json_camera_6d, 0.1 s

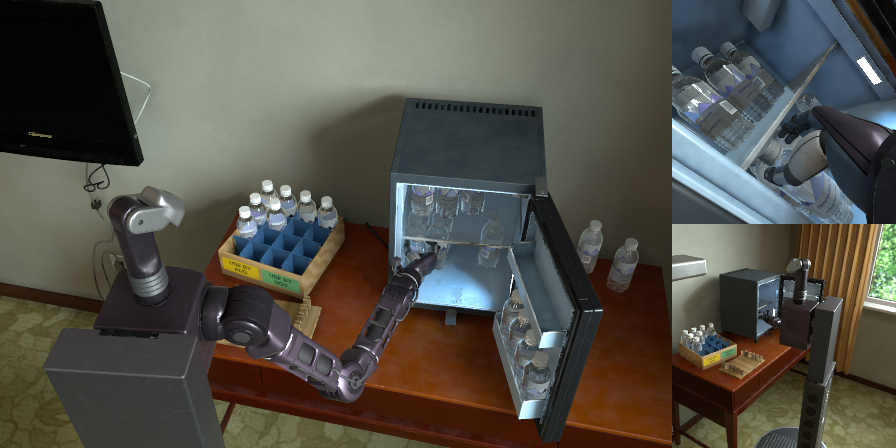R 216 48 1775, -14 -62 77, 99 -12 8, 42, tips 12 12 105, 20 67 105, 5 66 105, -9 34 55, -18 33 50. Base. Camera 1425, -3 -75 -66
{"arm": {"position": [0.216, 0.048, 1.775], "rotation": [-0.041, -0.771, -0.635, 0.989, -0.122, 0.084], "gripper": 0.042, "thumb": [0.012, 0.012, 0.105], "index": [0.020, 0.067, 0.105], "middle": [0.005, 0.066, 0.105], "ring": [-0.009, 0.034, 0.055], "little": [-0.018, 0.033, 0.050]}, "base": [0.000, 0.000, 0.000]}

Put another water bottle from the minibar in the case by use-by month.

{"arm": {"position": [0.214, 0.036, 1.787], "rotation": [-0.040, -0.773, -0.634, 0.989, -0.119, 0.084], "gripper": 0.042, "thumb": [0.012, 0.012, 0.105], "index": [0.019, 0.067, 0.105], "middle": [0.005, 0.067, 0.105], "ring": [-0.009, 0.034, 0.055], "little": [-0.018, 0.033, 0.049]}, "base": [0.000, 0.000, 0.000]}
